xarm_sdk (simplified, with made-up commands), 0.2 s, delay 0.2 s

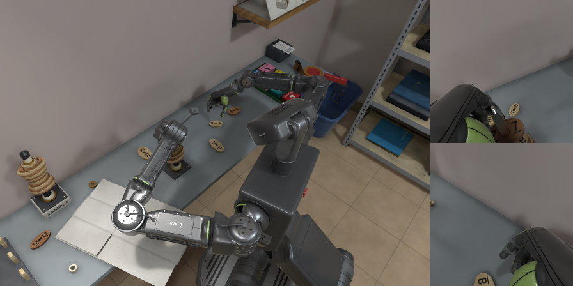R 433 -388 75, -1 37 -93, 100 0 -1, 35, tips 15 12 124, 15 82 125, 6 43 75, -10 40 66, -22 39 60. L 444 -57 192, -9 -36 -93, -97 26 -1, 20, tips 16 -23 124, 15 -70 126, 6 -44 66, -10 -41 60, -22 -41 54. Base. Camera -46 650 1123, 27 -61 -74, -88 -47 6
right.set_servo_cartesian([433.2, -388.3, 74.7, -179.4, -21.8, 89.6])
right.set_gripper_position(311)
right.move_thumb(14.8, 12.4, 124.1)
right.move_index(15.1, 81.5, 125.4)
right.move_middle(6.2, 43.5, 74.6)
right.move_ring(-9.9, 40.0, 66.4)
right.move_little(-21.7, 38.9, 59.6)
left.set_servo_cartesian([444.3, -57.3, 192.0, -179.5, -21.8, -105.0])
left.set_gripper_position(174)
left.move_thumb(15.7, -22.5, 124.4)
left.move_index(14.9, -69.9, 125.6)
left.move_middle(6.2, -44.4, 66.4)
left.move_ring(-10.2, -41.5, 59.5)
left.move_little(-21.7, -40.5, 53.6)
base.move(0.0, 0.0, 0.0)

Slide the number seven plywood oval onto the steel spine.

right.set_servo_cartesian([433.2, -388.3, 75.2, -179.4, -21.8, 89.6])
right.set_gripper_position(316)
right.move_thumb(14.9, 12.4, 124.2)
right.move_index(15.2, 81.9, 125.4)
right.move_middle(5.9, 43.5, 74.6)
right.move_ring(-9.9, 40.0, 66.5)
right.move_little(-21.0, 38.9, 59.6)
left.set_servo_cartesian([444.2, -57.6, 151.3, -179.5, -21.9, -105.0])
left.set_gripper_position(38)
left.move_thumb(15.7, -26.8, 123.6)
left.move_index(16.0, -65.1, 124.8)
left.move_middle(6.2, -44.4, 66.5)
left.move_ring(-10.3, -41.6, 59.7)
left.move_little(-21.1, -41.1, 53.6)
base.move(0.0, 0.1, 0.0)
